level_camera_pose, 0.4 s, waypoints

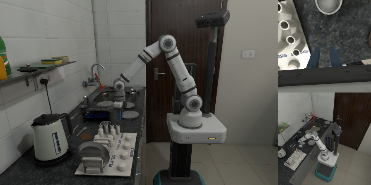R -133 480 1047, -3 100 6, 18 -6 98, 24. Base. Camera 1419, 0 29 96, 100 2 0
R467620512497600506518494598024 B500500500

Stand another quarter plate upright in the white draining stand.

R473629549507595530523469592024
